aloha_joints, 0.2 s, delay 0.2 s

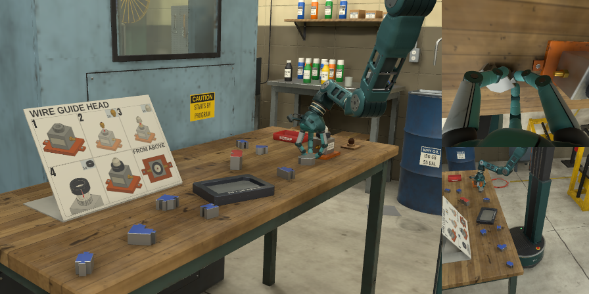R joints 53 23 76 38 -100 83, 392 -317 33, 4 -11 -99, -67 -74 6, 19, tips 0 -23 152, 5 3 151, -20 12 152. Torso joints 776. Base. Camera -18 1382 460, 40 -89 -23, -91 -42 2
[0.929, 0.398, 1.331, 0.655, -1.740, 1.442, 0.13, 0.000, -0.023, 0.152, 0.005, 0.003, 0.151, -0.020, 0.012, 0.152, 0.776, 0.000, 0.000, 0.000]

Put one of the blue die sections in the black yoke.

[0.849, 0.161, 1.703, 0.521, -1.567, 1.428, 0.02, 0.000, -0.007, 0.145, -0.012, -0.007, 0.139, 0.000, 0.000, 0.141, 0.776, 0.000, 0.000, 0.000]
